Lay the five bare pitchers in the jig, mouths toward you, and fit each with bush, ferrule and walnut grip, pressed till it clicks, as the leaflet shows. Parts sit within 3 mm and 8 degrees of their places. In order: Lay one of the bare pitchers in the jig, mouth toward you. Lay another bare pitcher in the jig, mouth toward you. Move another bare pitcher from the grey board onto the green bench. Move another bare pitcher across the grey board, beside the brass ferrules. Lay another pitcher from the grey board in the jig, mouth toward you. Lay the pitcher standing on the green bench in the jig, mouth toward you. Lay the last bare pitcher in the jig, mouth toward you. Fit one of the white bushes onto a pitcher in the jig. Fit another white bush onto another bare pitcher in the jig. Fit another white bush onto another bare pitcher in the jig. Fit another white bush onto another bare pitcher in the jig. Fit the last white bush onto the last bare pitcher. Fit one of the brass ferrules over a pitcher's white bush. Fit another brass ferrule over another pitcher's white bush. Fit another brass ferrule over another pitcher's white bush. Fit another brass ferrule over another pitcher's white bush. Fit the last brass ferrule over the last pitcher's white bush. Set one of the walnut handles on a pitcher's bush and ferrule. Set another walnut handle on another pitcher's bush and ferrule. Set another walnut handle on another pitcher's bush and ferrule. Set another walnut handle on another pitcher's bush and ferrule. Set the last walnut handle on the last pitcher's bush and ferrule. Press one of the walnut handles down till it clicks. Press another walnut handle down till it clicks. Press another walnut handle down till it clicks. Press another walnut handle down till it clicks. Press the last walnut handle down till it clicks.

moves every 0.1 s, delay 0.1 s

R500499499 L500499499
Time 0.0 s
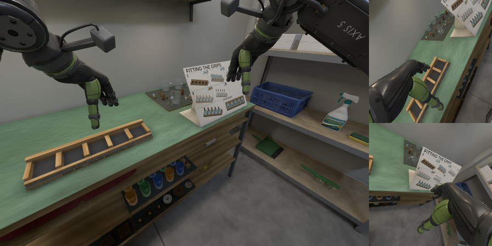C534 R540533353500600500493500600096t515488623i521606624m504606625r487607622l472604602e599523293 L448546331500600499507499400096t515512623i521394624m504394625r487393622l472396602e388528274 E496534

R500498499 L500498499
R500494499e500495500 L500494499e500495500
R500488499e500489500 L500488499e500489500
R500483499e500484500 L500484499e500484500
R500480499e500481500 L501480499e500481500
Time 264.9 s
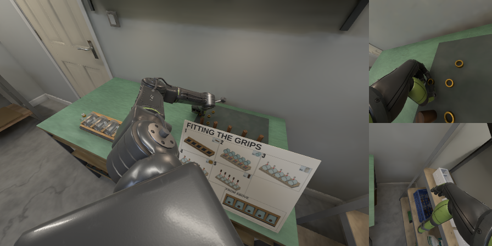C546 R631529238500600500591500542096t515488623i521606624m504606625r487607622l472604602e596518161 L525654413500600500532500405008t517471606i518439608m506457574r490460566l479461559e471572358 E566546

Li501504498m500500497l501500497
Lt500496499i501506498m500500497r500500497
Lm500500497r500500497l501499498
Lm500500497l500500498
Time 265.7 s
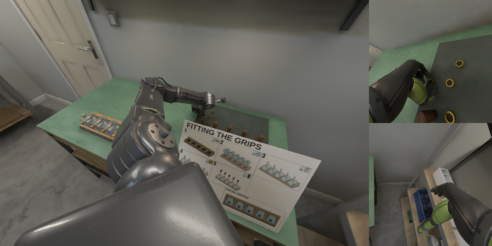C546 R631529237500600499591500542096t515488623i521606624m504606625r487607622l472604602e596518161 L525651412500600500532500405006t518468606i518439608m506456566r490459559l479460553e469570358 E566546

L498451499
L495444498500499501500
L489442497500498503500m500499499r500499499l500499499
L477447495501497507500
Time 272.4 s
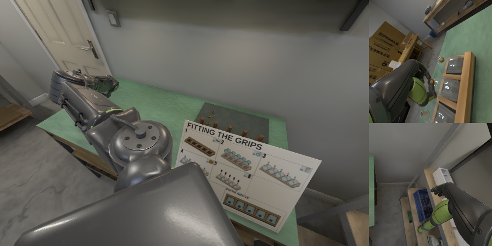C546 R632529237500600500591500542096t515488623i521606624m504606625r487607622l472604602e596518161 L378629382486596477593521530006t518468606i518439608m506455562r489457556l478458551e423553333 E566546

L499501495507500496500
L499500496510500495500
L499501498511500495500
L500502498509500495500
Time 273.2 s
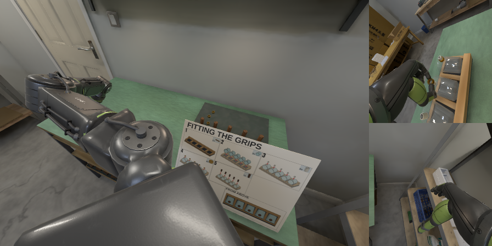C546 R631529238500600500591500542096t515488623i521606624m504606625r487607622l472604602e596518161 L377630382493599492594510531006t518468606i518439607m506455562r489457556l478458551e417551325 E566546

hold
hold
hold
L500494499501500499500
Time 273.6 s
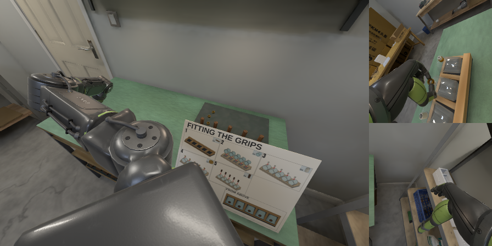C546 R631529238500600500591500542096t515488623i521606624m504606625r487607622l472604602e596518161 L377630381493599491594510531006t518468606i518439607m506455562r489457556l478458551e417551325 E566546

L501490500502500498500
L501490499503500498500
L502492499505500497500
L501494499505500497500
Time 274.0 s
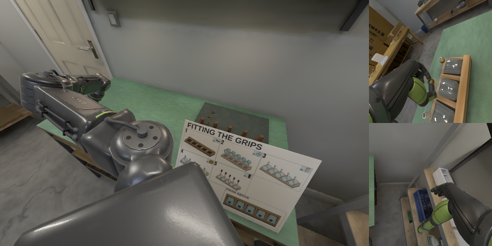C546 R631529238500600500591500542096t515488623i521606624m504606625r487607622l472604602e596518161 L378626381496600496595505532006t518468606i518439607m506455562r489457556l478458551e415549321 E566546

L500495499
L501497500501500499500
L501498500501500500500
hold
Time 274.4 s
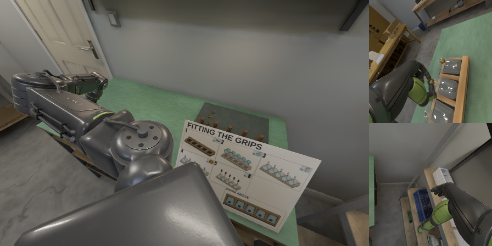C546 R631529238500600500591500542096t515488623i521606624m504606625r487607622l472604602e597518161 L378625382498600499595502532006t518468606i518439607m506455562r489457556l478458551e414549320 E566546

hold
hold
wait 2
L501499499498500501500
L501500499495500503500
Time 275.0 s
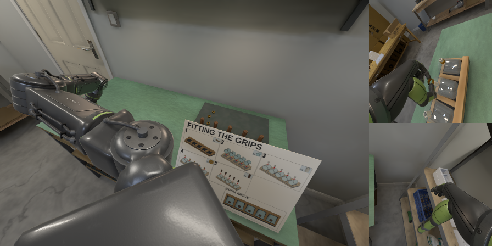C546 R631529238500600500591500542096t515488623i521606624m504606625r487607622l472604602e597518161 L378625382497600498595503532006t518468606i518439607m506455562r489457556l478458551e415549320 E566546

L501501499492500505500
L501502500491500506500
L501502499491500505500
L501501499492500504500
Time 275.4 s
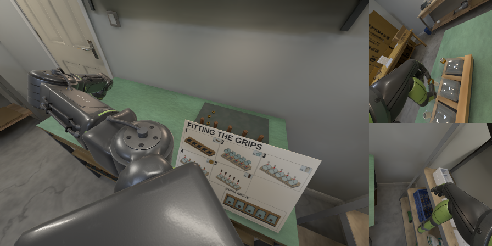C546 R631529238500600500591500542096t515488623i521606624m504606625r487607622l472604602e596518161 L378627381490598485594514531006t518468606i518439607m506455562r489457556l478458551e419550327 E566546

L501500499495500504500
L501500499497501503500
hold
L501498499499500500500
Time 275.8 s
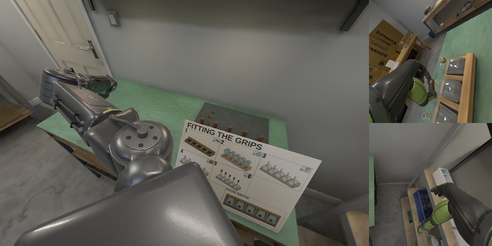C546 R632529237500600500591500542096t515488623i521606624m504606625r487607622l472604602e596518161 L377627381486597480594520529006t518468606i518439607m506455562r489457556l478458551e421551330 E566546

hold
hold
hold
L501500500
L501502501
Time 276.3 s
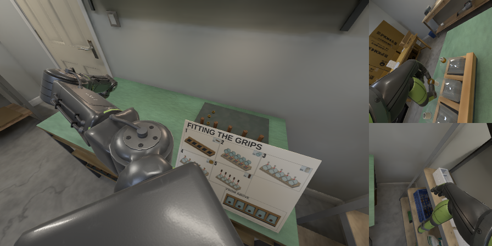C546 R632529237500600500591500542096t515488623i521606624m504606625r487607622l472604602e596518161 L378627381486597479594520529006t518468606i518439607m506455562r489457556l478458551e421551330 E566546

L501503501
L501503499
L500502497501500500500
L498501495504500498500
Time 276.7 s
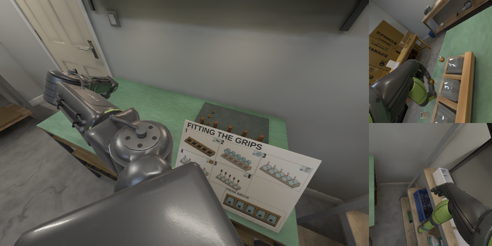C546 R631529237500600500591500542096t515488623i521606624m504606625r487607622l472604602e596518161 L378629381486597480594519529006t518468606i518439607m506455562r489457556l478458551e421552331 E566546

L498501495507500496500
L499501496509500495500
L500502497510500495500
L500503498510500495500
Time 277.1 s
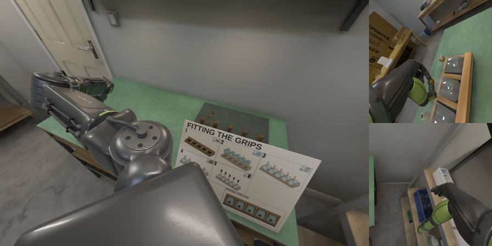C546 R632529238500600500591500542096t515488623i521606624m504606625r487607622l472604602e596518161 L377630380492599492595510531006t518468606i518439607m506455562r489457556l478458551e416551324 E566546

L500503499508500495500
L500501500506500496500
L501500500504500498500
L501500499502499499500
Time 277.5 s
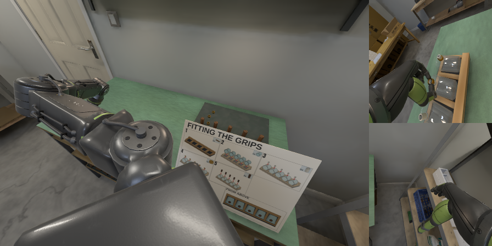C546 R631529238500600500591500542096t515488623i521606624m504606625r487607622l472604602e597518161 L377631381498600502595501531006t518468606i518439607m506455562r489457556l478458551e414551319 E566546

hold
hold
hold
hold
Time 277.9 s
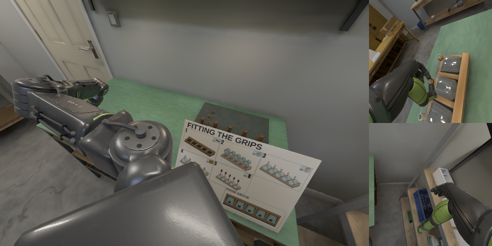C546 R631529238500600500591500542096t515488623i521606624m504606625r487607622l472604602e597518161 L377632381499600502595501532006t518468606i518439607m506455562r489457556l478458551e414551319 E566546

hold
L501500500
L501502501
L501504501
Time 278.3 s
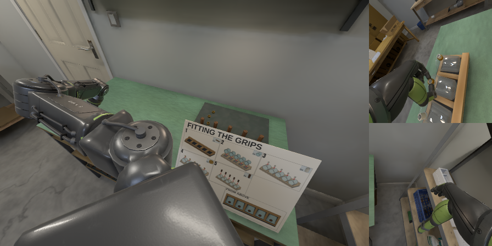C546 R631529238500600500591500542096t515488623i521606624m504606625r487607622l472604602e597518161 L377632381499600502595501532006t518468606i518439607m506455562r489457556l478458551e414552320 E566546

L501504501
L500502500
L500501499t500498499i501505498
Lt500499500i500502500
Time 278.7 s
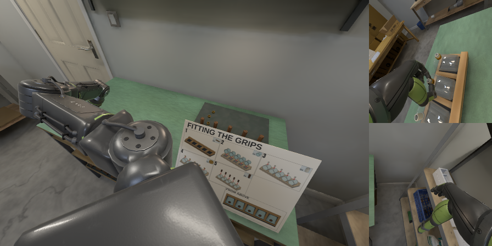C546 R631529238500600500591500542096t515488623i521606624m504606625r487607622l472604602e596518161 L377634381498600502595501532006t518468606i518439607m506455562r489457556l478458551e414553320 E566546

Lt500501500i500499500
L501500499t500503500i500497500
Lt499505500i499495500
Lt499508501i499492500m500501505r500500503l501502502
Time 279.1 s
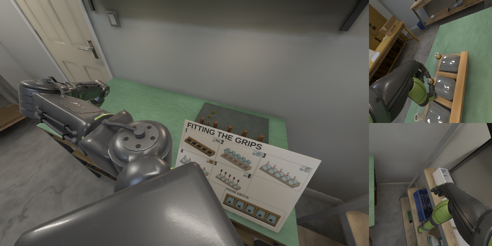C546 R631529238500600500591500542096t515488623i521606624m504606625r487607622l472604602e596518161 L377634381499600502595501532011t518471606i518436607m506455562r489457556l478458551e414553320 E566546

Lt499504500i499494500m500502507r500501504l500501503
Li500497500m500501508r501502507l501502506
Lm500500506r500501504l500500504
Lm500500505r500499503l500500502
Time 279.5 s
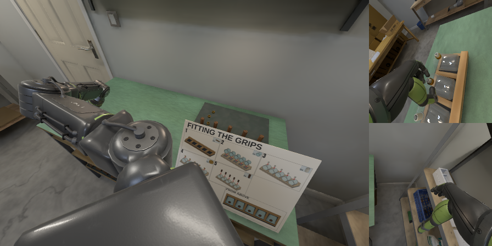C546 R631529238500600500591500542096t515488623i521606624m504606625r487607622l472604602e596518161 L377634381499600502595501532017t517476607i517430608m506456571r490459562l478460557e414553320 E566546

Lr500500502l500500502
Lr500500502
hold
L501497499r500500501l501500501
L501488499r500501501
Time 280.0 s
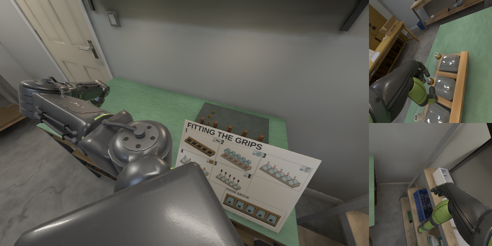C546 R631529238500600500591500542096t515488623i521606624m504606625r487607622l472604602e597518161 L377634381499600502595501532017t517475606i517431608m506457574r490459565l478460558e414553320 E566546

L502479500500501500500
L510472501500504500500r500501501
L523471504500508500500
L539482508500514500500
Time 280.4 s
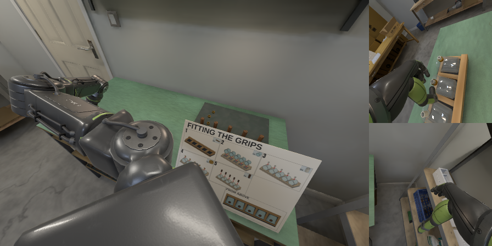C546 R632529237500600500591500542096t515488623i521606624m504606625r487607622l472604602e597518161 L381625382499600502596501528017t517475606i517431608m506457574r490460566l479460559e413546317 E566546

L553495511500518500500
L559501513500520500500
L560502513500521500500
L560502513500521500500
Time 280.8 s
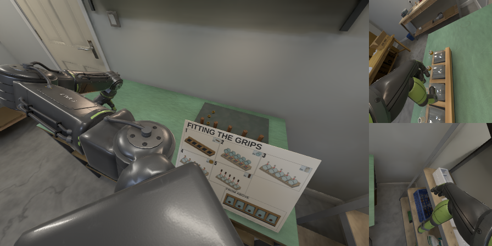C546 R631529238500600500591500542096t515488623i521606624m504606625r487607622l472604602e596518161 L403623387499600502600501501017t517475606i517431608m506457574r490460566l479460559e415542319 E566546

L559501513500521500500e507502513
L558501512500521500500
L558502512500520500500
L558502513500520500500
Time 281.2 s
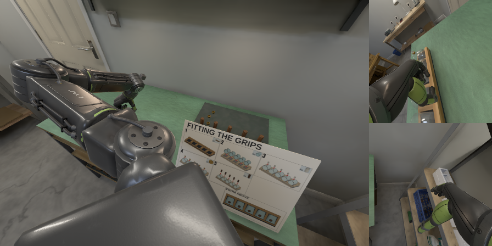C546 R631529238500600500591500542096t515488623i521606624m504606625r487607622l472604602e596518161 L429625393499600502595502469017t517475606i517431608m506457574r490460566l479460559e419543327 E566546

L559501513500521500500
L559501512500521500500e517508522
L558501512500520500500e517510521
L558501512500520499500
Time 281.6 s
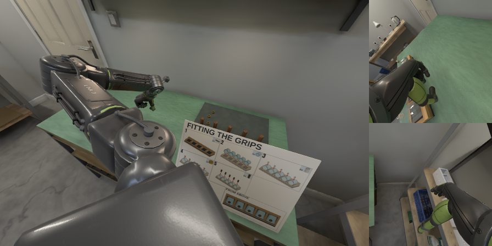C546 R631529238500600500591500542096t515488623i521606624m504606625r487607622l472604602e596518161 L455626399499600502581502441017t517475606i517431608m506457574r490460566l479460559e427546337 E566546

L558502512500521499500
L558501512500521500500
L558501512500520500500
L558501512500520500500
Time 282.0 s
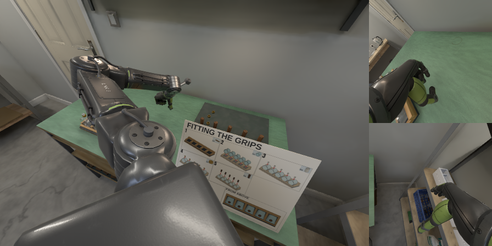C546 R631529238500600500591500542096t515488623i521606624m504606625r487607622l472604602e596518161 L481627405500600501558501419017t517475606i517431608m506457574r490460566l479460559e438550347 E566546

L558501512500521500500
L557501512501521500500
L557501512501521499500
L557501512500520499500
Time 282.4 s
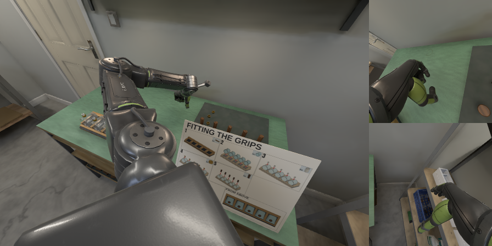C546 R631529238500600499591500542096t515488623i521606624m504606625r487607622l472604602e596518161 L507629411500600501529501404017t517475606i517431608m506457574r490460566l479460559e451554355 E566546

L558500512500520500500
L557501512501520500500
L556503512501520499500e538509509
L548511510500518499500e539509507
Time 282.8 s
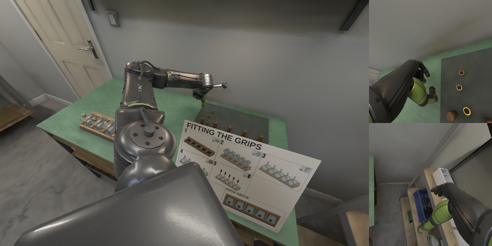C546 R631529238500600499591500542096t515488623i521606624m504606625r487607622l472604602e596518161 L532630417500600500499500400017t517475606i517431608m506457574r490460566l479460559e468559360 E566546

L539518508501514499500e535510504
L523527504501508500500
L510529502501504500500
L501522500
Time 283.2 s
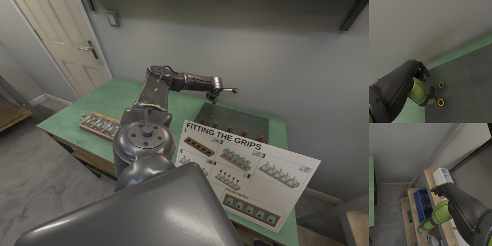C546 R631529237500600500591500542096t515488623i521606624m504606625r487607622l472604602e595518160 L547640420499600500480499402017t517475606i517431608m506457574r490460566l479460559e480564361 E566546

L499513499
L499507499
L499503499
hold
